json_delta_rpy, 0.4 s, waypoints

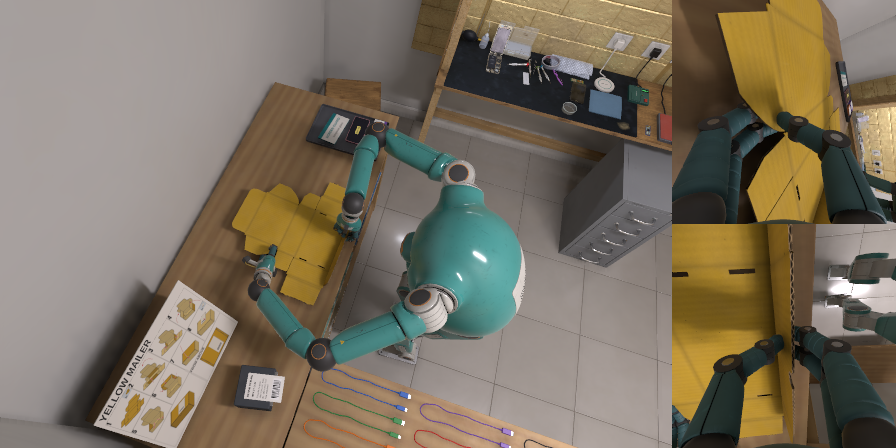R 394 -31 47, 4 2 -100, -100 2 -4, 0, tips 0 -7 144, 12 6 147, -12 7 146. L 635 113 43, 23 -83 -51, -33 -56 76, 0, tips 0 0 141, 12 -19 145, -12 -11 145. Base. Camera 244 689 1510, 12 -45 -88, -94 -33 4

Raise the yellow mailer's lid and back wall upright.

{"right": {"position": {"x": 0.0, "y": 0.0, "z": -0.1}, "rotation": {"roll": 0.0, "pitch": 0.1, "yaw": 0.0}, "thumb": {"thumb_x": 0.0, "thumb_y": 28.4, "thumb_z": -18.6}, "index": {"index_x": 0.0, "index_y": -25.2, "index_z": -15.0}, "middle": {"middle_x": 0.0, "middle_y": -23.4, "middle_z": -12.8}}, "left": {"position": {"x": -4.9, "y": 0.0, "z": 3.4}, "rotation": {"roll": -1.0, "pitch": -3.6, "yaw": -1.5}, "thumb": {"thumb_x": 0.0, "thumb_y": -19.8, "thumb_z": -14.3}, "index": {"index_x": 0.0, "index_y": 20.2, "index_z": -8.1}, "middle": {"middle_x": 0.0, "middle_y": 20.1, "middle_z": -10.1}}, "base": {"forward": 0.1, "left": -0.3, "turn_left": 0.0}}
